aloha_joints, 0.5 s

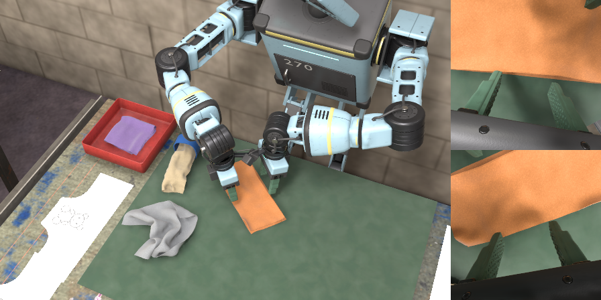R joints 116 19 -90 75 96 -88 -76, 566 -74 904, -9 10 -99, 74 67 0, 60. L joints 125 17 -102 96 93 -75 32, 497 13 902, 7 -8 -99, -73 -69 0, 62. Torso joints 393. Base. Camera 1406 369 2158, -58 -31 -75, -44 90 -3
[2.185, 0.294, -1.772, 1.682, 1.621, -1.301, 0.564, 0.56, 2.027, 0.335, -1.564, 1.316, 1.677, -1.530, -1.333, 0.54, 0.393, 0.000, 0.000, 0.000]

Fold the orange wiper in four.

[2.188, 0.256, -1.789, 1.665, 1.612, -1.293, 0.699, 0.56, 2.020, 0.296, -1.568, 1.258, 1.672, -1.539, -1.461, 0.57, 0.393, 0.000, 0.000, 0.000]
